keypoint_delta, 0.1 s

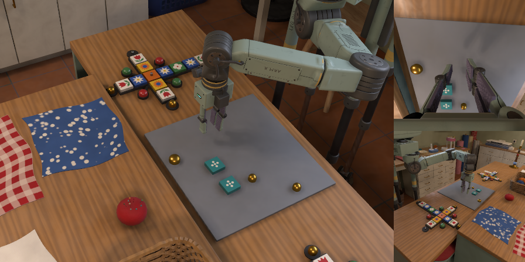R 84 989 965, 0 100 1, 84 0 54, 30. Camera 1054, 4 73 69, 100 -5 0

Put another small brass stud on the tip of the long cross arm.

R532500459504500495497500504
